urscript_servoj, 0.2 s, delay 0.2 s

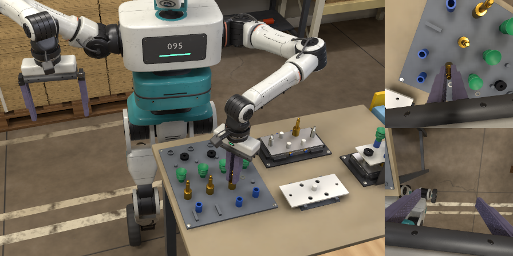R joints -11 127 29 106 -51 93 -150, 370 -348 256, 0 0 -100, 0 -100 0, 128. L joints 102 29 -106 93 -80 80 14, 485 124 44, 0 0 -100, -74 -67 0, 11. Torso joints 341. Base. Camera 1365 -159 991, -76 14 -64, 17 99 1
servoj([-0.1866, 2.2125, 0.5117, 1.8418, -0.8917, 1.6289, -2.6212]) # right
rq_move(0) # right
servoj([1.7824, 0.5044, -1.8439, 1.6164, -1.3941, 1.3968, 0.2371]) # left
rq_move(234) # left
set_torso([0.341])
set_base([0.000, 0.000, 0.0000])

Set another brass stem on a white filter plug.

servoj([1.8406, 0.6518, -1.8281, 1.7423, -1.3785, 1.4463, 0.2165]) # left
rq_move(255) # left
